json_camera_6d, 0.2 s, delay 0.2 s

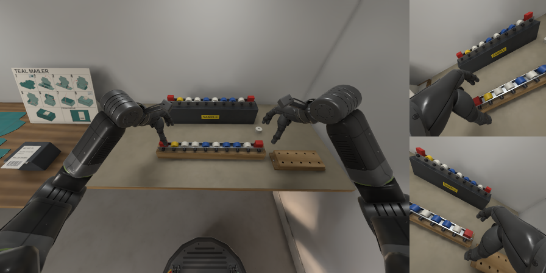R 245 -23 544, -21 66 72, 2 -73 68, 86, tips 15 -3 125, 24 98 125, 6 98 125, -10 40 66, -21 39 60. L -144 -17 562, 21 66 72, -1 74 -68, 87, tips 15 4 124, 24 -97 126, 6 -97 125, -10 -40 66, -22 -39 60. Base. Head 0 45. Camera 586, 0 -68 -73
{"right": {"position": [0.245, -0.023, 0.544], "rotation": [-0.978, -0.154, -0.142, 0.018, -0.734, 0.679], "gripper": 0.086, "thumb": [0.015, -0.003, 0.125], "index": [0.024, 0.098, 0.125], "middle": [0.006, 0.098, 0.125], "ring": [-0.010, 0.040, 0.066], "little": [-0.021, 0.039, 0.060]}, "left": {"position": [-0.144, -0.017, 0.562], "rotation": [0.978, -0.137, -0.158, -0.006, 0.736, -0.677], "gripper": 0.087, "thumb": [0.015, 0.004, 0.124], "index": [0.024, -0.097, 0.126], "middle": [0.006, -0.097, 0.125], "ring": [-0.010, -0.040, 0.066], "little": [-0.022, -0.039, 0.060]}, "base": [0.000, 0.000, 0.000], "head": [-0.001, 0.783]}

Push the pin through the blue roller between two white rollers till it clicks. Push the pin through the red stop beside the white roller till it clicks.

{"right": {"position": [0.245, -0.023, 0.544], "rotation": [-0.978, -0.155, -0.142, 0.017, -0.732, 0.681], "gripper": 0.086, "thumb": [0.015, -0.004, 0.124], "index": [0.024, 0.098, 0.126], "middle": [0.006, 0.098, 0.125], "ring": [-0.010, 0.040, 0.065], "little": [-0.021, 0.039, 0.059]}, "left": {"position": [-0.173, -0.026, 0.548], "rotation": [0.978, -0.136, -0.156, -0.006, 0.735, -0.678], "gripper": 0.087, "thumb": [0.015, 0.004, 0.124], "index": [0.024, -0.098, 0.126], "middle": [0.006, -0.098, 0.126], "ring": [-0.010, -0.040, 0.065], "little": [-0.022, -0.039, 0.060]}, "base": [0.000, 0.000, 0.000], "head": [-0.001, 0.783]}
